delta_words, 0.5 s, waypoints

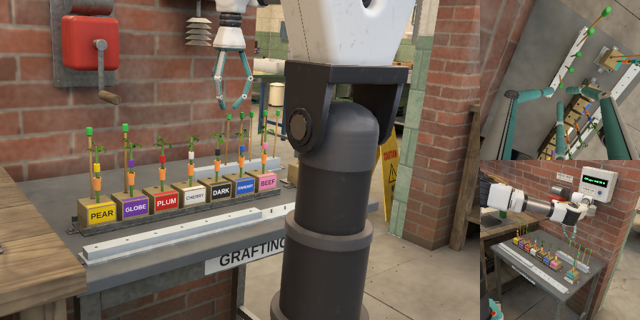R -26 190 1247, 0 100 -1, 60 0 -80, 29, tips 0 -21 199, 18 10 199, -18 11 199. Camera 401, 1 27 96, 100 -5 0

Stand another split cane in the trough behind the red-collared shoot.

R right 7 down 12 away 11 tipaway 0 open 1t500500500i500500500m501499500
